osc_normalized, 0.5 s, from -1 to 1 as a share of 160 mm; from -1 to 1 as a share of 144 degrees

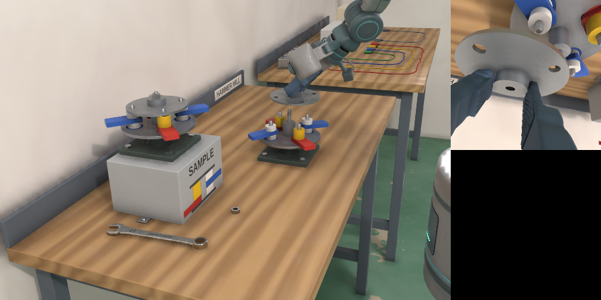R 535 -219 164, 69 -4 -73, 11 99 5, 39. Camera 174 982 530, 39 -84 -39, -91 -40 -4

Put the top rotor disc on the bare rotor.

[-0.027, 0.268, -0.044, 0.005, 0.011, 0.039, 0.42]
